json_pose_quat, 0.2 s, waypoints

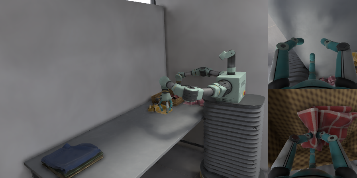R 681 -298 826, 15 0 -99, 86 -50 13, 33, tips 0 -4 144, 9 11 146, -47 27 147. L 400 453 930, 0 0 -100, 98 20 0, 55, tips 0 35 147, 31 -18 146, -31 -18 146. Base. Camera -365 1760 1492, 62 -75 -24, -78 -62 -8
{"right": {"position": [0.681, -0.298, 0.826], "rotation": [0.037, 0.864, 0.498, 0.064], "gripper": 0.033, "thumb": [0.000, -0.004, 0.144], "index": [0.009, 0.011, 0.146], "middle": [-0.047, 0.027, 0.147]}, "left": {"position": [0.400, 0.453, 0.930], "rotation": [0.001, 0.633, 0.774, 0.000], "gripper": 0.055, "thumb": [0.000, 0.035, 0.147], "index": [0.031, -0.018, 0.146], "middle": [-0.031, -0.018, 0.146]}, "base": [0.000, 0.000, 0.000]}

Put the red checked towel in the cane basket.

{"right": {"position": [0.679, -0.298, 0.824], "rotation": [0.035, 0.865, 0.498, 0.059], "gripper": 0.018, "thumb": [0.000, 0.003, 0.140], "index": [-0.002, -0.001, 0.139], "middle": [-0.047, 0.027, 0.146]}, "left": {"position": [0.400, 0.453, 0.929], "rotation": [0.002, 0.633, 0.774, 0.000], "thumb": [0.000, 0.036, 0.147]}}
